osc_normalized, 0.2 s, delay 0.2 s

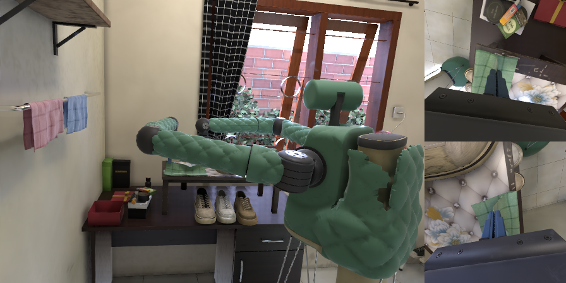R 780 39 1019, -10 6 -99, -82 56 11, 1. L 881 191 1019, -9 6 -99, 82 -56 -11, 2. Base. Camera -437 1147 1457, 70 -68 -19, -69 -72 6

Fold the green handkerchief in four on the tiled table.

[0.056, -0.045, -0.071, 0.056, 0.068, 0.002, 1.00, 0.057, -0.046, -0.076, 0.038, 0.074, 0.000, 1.00, 0.000, -0.001, -0.001]
